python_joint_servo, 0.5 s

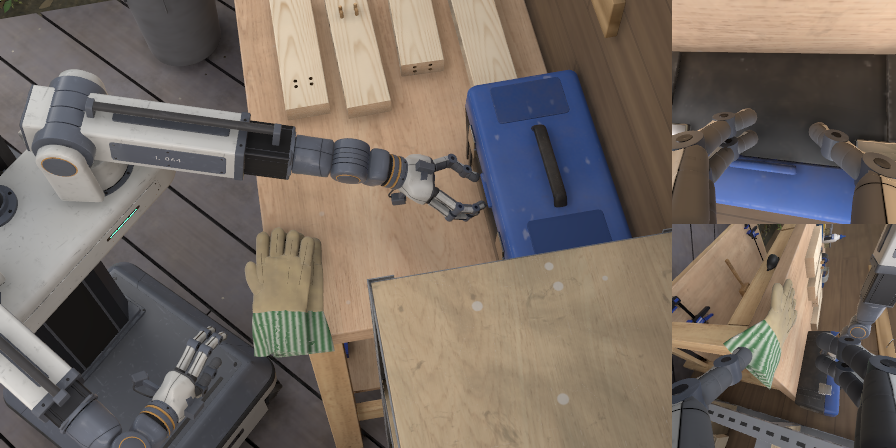R joints 3 72 16 67 -95 -111, 428 35 968, -15 93 -34, -5 33 94, 60, tips 0 -39 145, 12 38 146, -12 38 146. L joints 32 79 59 -12 -18 -73, 624 539 975, 71 52 -47, -60 80 -4, 49, tips 0 33 145, 12 -33 146, -12 -33 147. Torso joints 673. Camera 1050 -245 2496, -34 34 -88, 80 59 -8
right.servo_j([0.049, 1.263, 0.016, 1.177, -1.651, -1.929])
right.gripper.move(0.060)
right.move_thumb(0.000, -0.039, 0.145)
right.move_index(0.012, 0.038, 0.146)
right.move_middle(-0.012, 0.038, 0.146)
left.servo_j([0.550, 1.377, 0.059, -0.218, -0.309, -1.282])
left.gripper.move(0.049)
left.move_thumb(0.000, 0.033, 0.145)
left.move_index(0.012, -0.033, 0.146)
left.move_middle(-0.012, -0.033, 0.147)
torso.move(0.673)

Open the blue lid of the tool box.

right.servo_j([0.046, 1.263, 0.017, 1.178, -1.649, -1.927])
right.move_thumb(0.000, -0.040, 0.145)
left.servo_j([0.607, 1.368, 0.064, 0.328, -0.261, -1.688])
left.gripper.move(0.065)
left.move_thumb(0.000, 0.049, 0.146)
left.move_index(0.012, -0.033, 0.147)
